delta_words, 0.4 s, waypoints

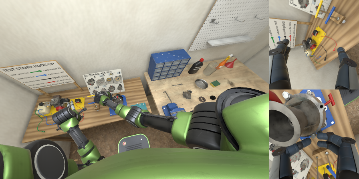R -248 856 389, 5 100 1, -25 3 -97, 13, tips 0 -15 129, 12 15 131, -12 14 131. L -456 686 234, -46 65 61, 39 76 -51, 126, tips 0 75 145, 12 -74 147, -12 -74 147. Base. Head -12 58. Camera 1834, 0 85 53, 100 0 0

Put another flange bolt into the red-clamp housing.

R left 8 up 30 near 1 tipaway 1 cw 1 tipleft 2 close 1t500500500i500500500m500500500 L right 0
